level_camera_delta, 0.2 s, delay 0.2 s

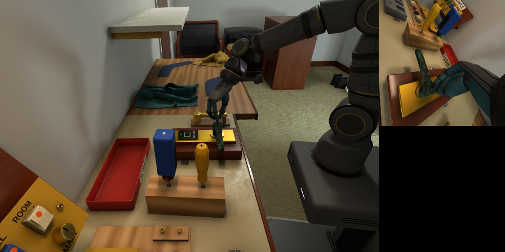R 80 360 622, 0 100 0, -84 0 -54, 4, tips 13 30 104, 21 46 106, 6 47 105. Base. Camera 487, -2 53 84, 100 3 0

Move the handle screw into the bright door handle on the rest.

R479494552500515500496t501504499i499497499m500499499 B500500500
